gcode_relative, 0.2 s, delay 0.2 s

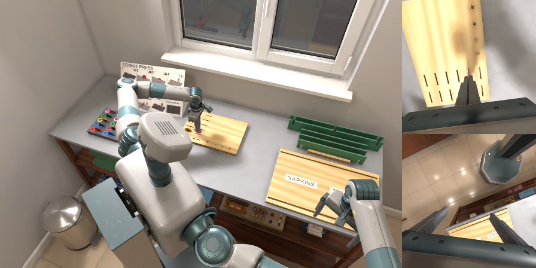R 470 -393 333, 0 0 -100, 0 100 0, 128. L 506 464 70, 0 0 -100, -86 -52 0, 1. Base. Camera -101 -451 1330, 36 53 -77, 80 -60 -4

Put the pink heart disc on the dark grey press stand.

T2 G91 G1 X-19.0 Y40.7 Z5.0 A0.0 B0.0 C0.0 S0.4
